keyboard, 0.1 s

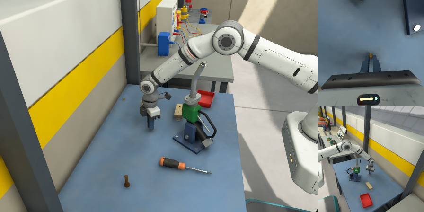R -38 721 925, 0 100 0, 47 0 -88, 10. Base. Camera 744, 0 55 84, 100 0 0

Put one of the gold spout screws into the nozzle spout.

> r7 x3
